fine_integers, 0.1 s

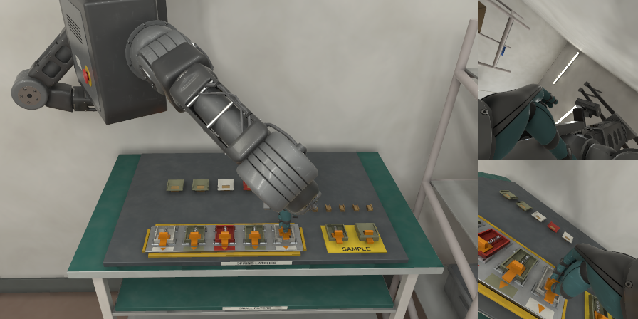R 325 -289 78, 0 1 -100, 49 87 0, 3, tips 15 38 124, 24 55 126, 6 56 125, -10 43 56. L 146 147 518, -40 -20 90, -79 57 -22, 96, tips 15 12 123, 21 -106 124, 4 -106 125, -13 -107 122. Base. Camera -231 -990 873, 42 73 -54, 87 -50 0
32494,-28930,7832,-7918,-30345,-74,290,1496,3778,12423,2375,5525,12566,584,5612,12514,-994,4254,5593,14639,14695,51796,-145,-4788,9689,9600,1505,1199,12309,2108,-10567,12423,398,-10621,12529,-1253,-10690,12154,0,0,0

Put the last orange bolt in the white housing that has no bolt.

32591,-28961,7682,-8125,-30325,-273,0,1684,5495,11802,2171,4556,12160,591,4811,12139,-992,4257,5585,14640,14695,51799,-144,-4788,9688,9600,1500,1194,12310,2112,-10562,12425,399,-10616,12531,-1257,-10692,12153,11,-6,0
